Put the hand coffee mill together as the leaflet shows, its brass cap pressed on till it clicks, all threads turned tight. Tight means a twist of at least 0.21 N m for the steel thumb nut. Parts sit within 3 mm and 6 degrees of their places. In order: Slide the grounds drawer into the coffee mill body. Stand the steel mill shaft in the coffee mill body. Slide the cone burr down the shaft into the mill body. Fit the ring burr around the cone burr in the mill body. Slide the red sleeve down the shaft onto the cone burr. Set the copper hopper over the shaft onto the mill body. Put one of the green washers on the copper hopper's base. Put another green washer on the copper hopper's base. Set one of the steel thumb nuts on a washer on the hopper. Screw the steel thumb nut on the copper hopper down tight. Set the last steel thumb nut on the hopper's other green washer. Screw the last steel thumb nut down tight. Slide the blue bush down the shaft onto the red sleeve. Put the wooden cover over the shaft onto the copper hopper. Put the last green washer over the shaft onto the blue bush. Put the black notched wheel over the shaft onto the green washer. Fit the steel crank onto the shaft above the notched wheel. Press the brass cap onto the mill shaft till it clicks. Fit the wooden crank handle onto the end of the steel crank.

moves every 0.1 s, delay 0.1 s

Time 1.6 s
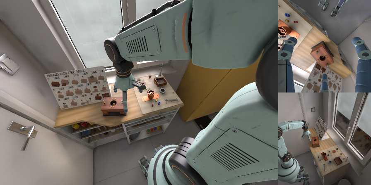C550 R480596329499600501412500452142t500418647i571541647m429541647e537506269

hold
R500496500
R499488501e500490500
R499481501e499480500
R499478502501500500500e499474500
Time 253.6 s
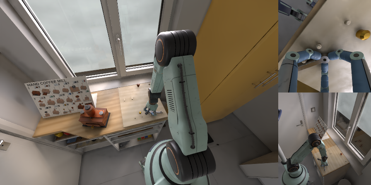C550 R521680352500600500453500588018t500483633i515509633m486508634e524534329

Rt500501498i496498497m504498497
Rt500505496i491495494m509495493
Rt500508494i487492491m514492490
Rt500509494i487492490m514492490
R499498500
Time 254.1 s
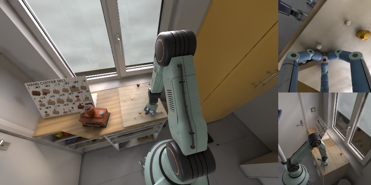C550 R521680352500600500453500588015t500484632i514507632m488507632e524534329

R499488500i486494491
R496476499
R486466497
R474461496
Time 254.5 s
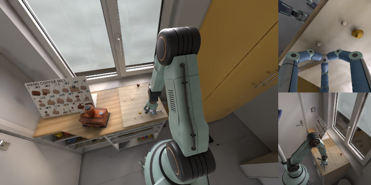C550 R519673352500600500453500588015t500484632i514507632m488507632e524527321

R464463495
R458467494500500499500
R454471494
R453473494
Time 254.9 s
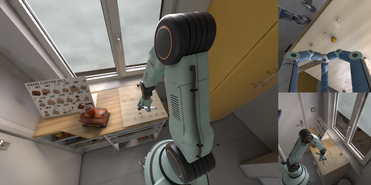C550 R503657350501600500453500588015t500484632i514507632m488507632e518519308

R453476494499499500500
R451477494
R449478493
R450479493500499500500
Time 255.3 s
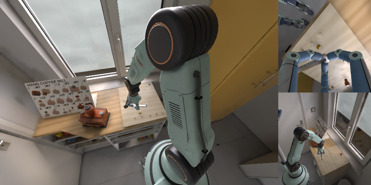C550 R482646347502600500452501588015t500484632i514507632m488507632e513517301

R449480493i485495491m512492491
R450481494499499500500
R449481494
R449482493
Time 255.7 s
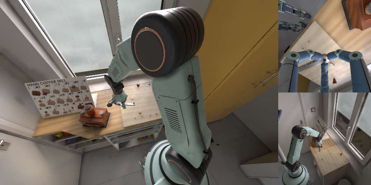C550 R460638344502600500451501587015t500484632i514507632m487507632e505519299

R448483493
R448483493500499500500
R449483493
R449484493
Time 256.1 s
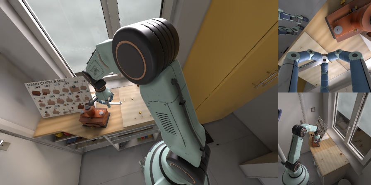C550 R437630340503600500450502587015t500484632i513507632m487507632e495523298

R448484493
R450485493500499500500
R458488494
R469492496
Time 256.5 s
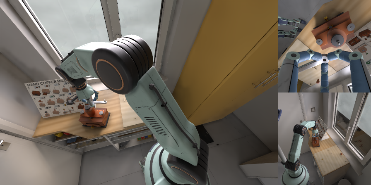C550 R415623337503600500449502586015t500484632i513507632m487507632e484532298

R484496498
R496499499
R500499500
hold
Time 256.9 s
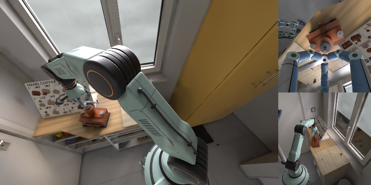C550 R409621336503600500449502586015t500484632i513507632m487507632e481534298

R500500500
R499504498500501500500
R498508497500503500500
R497510496500503501500
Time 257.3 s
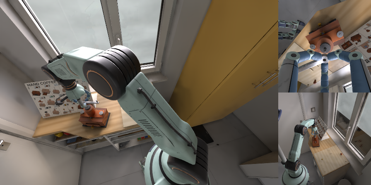C550 R408623336503600500451502587015t500484632i513507632m487507632e481534298

R498509496500503501500
R500507499i485496490
R502506502
R502505503
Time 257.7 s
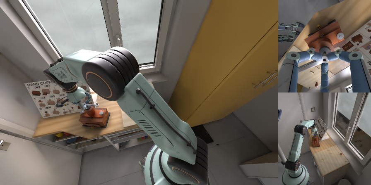C550 R408627335502600499453501588015t500484632i513508632m487507632e480535299

R501503503
hold
R500501500
R500503500
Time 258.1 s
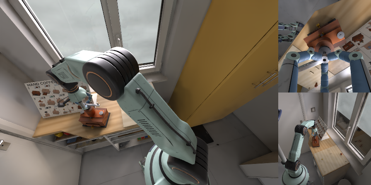C550 R408628336501600499453501588015t500484632i513508632m487507632e480535299

R500506499
R500508499
R500508500
R500508500
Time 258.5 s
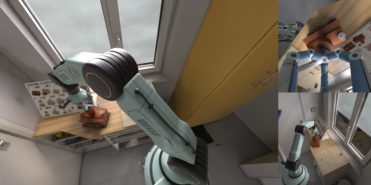C550 R408631336502600499453501588015t500484632i513508632m487507632e479536299

R500507500
hold
hold
hold
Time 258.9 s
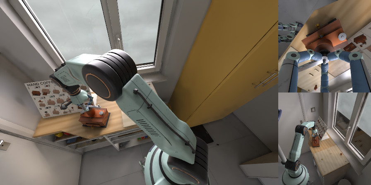C550 R408633336502600499453501588015t500484632i513508632m487507633e479537300

R500500500t500506496i489496493m510494493
Rt500502499i496499498m504498498
Rt500499500i501500500m499500500
Rt500497500i503502500m497502500
R500501500t500495500i504503500m496502500
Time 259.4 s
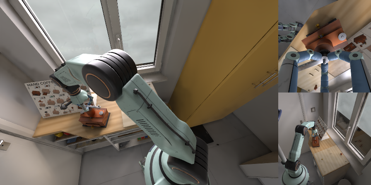C550 R408633336501600499453501588017t500483632i514508632m486508633e479537300

Rt500494500i505503500m494504500
Rt500497500
hold
Ri502501501m499501500
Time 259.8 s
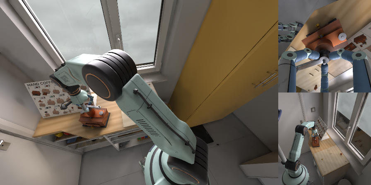C550 R408633336502600499453501588029t500477632i519511632m480511633e479537300

Ri502501501m501500500
Rm501499500
Ri502501501
hold
R500499500
R500490500
R500481500i500500501
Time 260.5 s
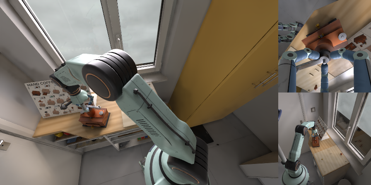C550 R408631336502600499453501588030t500478632i521512633m481511633e479536299

R500477500i499499500
R500479500
R500487500
hold
